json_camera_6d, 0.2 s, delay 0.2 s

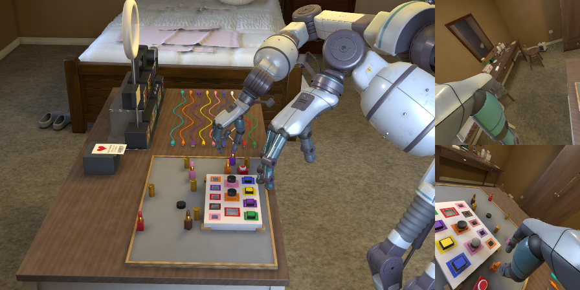R 36 8 1816, -2 89 46, -93 15 -32, 16, tips 21 32 154, 23 83 155, 8 54 93. L 146 44 1078, -1 89 46, 74 -30 60, 119, tips 22 14 152, 30 -130 154, 6 -130 154. Camera 962, 2 -89 -46
{"right": {"position": [0.036, 0.008, 1.816], "rotation": [0.357, 0.438, -0.825, -0.934, 0.151, -0.324], "gripper": 0.016, "thumb": [0.021, 0.032, 0.154], "index": [0.023, 0.083, 0.155], "middle": [0.008, 0.054, 0.093]}, "left": {"position": [0.146, 0.044, 1.078], "rotation": [-0.670, -0.349, 0.655, 0.742, -0.298, 0.600], "gripper": 0.119, "thumb": [0.022, 0.014, 0.152], "index": [0.030, -0.130, 0.154], "middle": [0.006, -0.130, 0.154]}}

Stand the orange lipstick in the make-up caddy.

{"right": {"position": [0.036, 0.019, 1.824], "rotation": [0.352, 0.437, -0.828, -0.936, 0.146, -0.321], "gripper": 0.016, "thumb": [0.021, 0.033, 0.154], "index": [0.023, 0.084, 0.155], "middle": [0.008, 0.054, 0.093]}, "left": {"position": [0.146, 0.044, 1.078], "rotation": [-0.670, -0.349, 0.655, 0.742, -0.299, 0.600], "gripper": 0.119, "thumb": [0.022, 0.014, 0.152], "index": [0.030, -0.130, 0.154], "middle": [0.006, -0.130, 0.154]}}
